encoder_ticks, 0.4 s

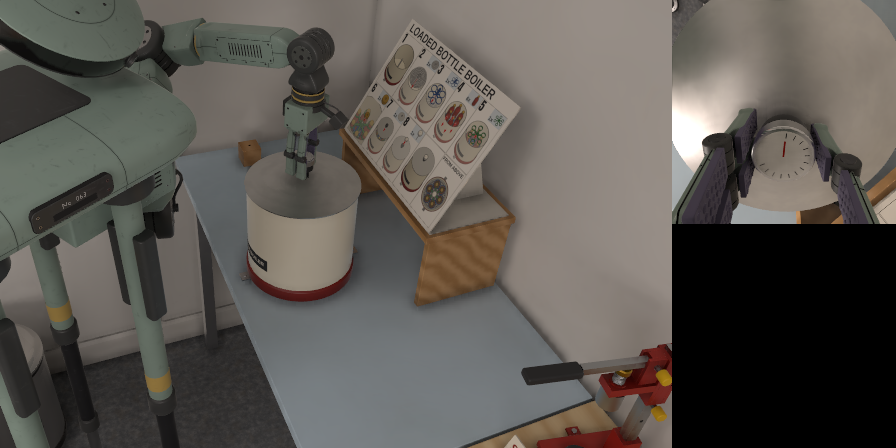R joints -47 113 62 120 55 101 3, 548 -120 1020, -1 2 -100, 100 10 -1, 44. Torso joints 608. Base. Camera -390 -830 1810, 65 43 -63, 59 -81 6
1508,3334,2758,3410,2677,3201,2084,44,608,0,0,2048

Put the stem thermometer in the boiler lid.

1509,3337,2754,3405,2673,3205,2085,58,608,0,0,2048
